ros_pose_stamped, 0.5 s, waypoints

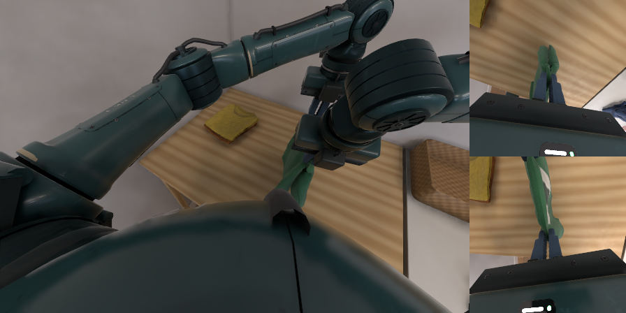R 342 -93 1001, 34 -3 -94, -8 -100 0, 7. L 486 -105 999, 0 -1 -100, -7 -100 1, 7. Base. Head 14 53. Camera 102 18 1276, 59 15 -79, 25 -97 0
right_pose: {position: {x: 0.3416, y: -0.0932, z: 1.0012}, orientation: {x: 0.984, y: -0.040, z: 0.174, w: 0.007}}
right_gripper: {position: 0.0066}
left_pose: {position: {x: 0.4863, y: -0.1052, z: 0.9989}, orientation: {x: 0.999, y: -0.034, z: -0.002, w: 0.005}}
left_gripper: {position: 0.0072}
base: {forward: 0.0000, left: 0.0000, turn_left: 0.000}
head: {pan: 0.248, tilt: 0.919}

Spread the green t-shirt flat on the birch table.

right_pose: {position: {x: 0.3416, y: -0.0923, z: 0.9906}, orientation: {x: 0.984, y: -0.040, z: 0.174, w: 0.007}}
right_gripper: {position: 0.0072}
left_pose: {position: {x: 0.4865, y: -0.1032, z: 0.9889}, orientation: {x: 0.999, y: -0.034, z: -0.002, w: 0.005}}
left_gripper: {position: 0.0066}
base: {forward: 0.0001, left: 0.0001, turn_left: 0.000}
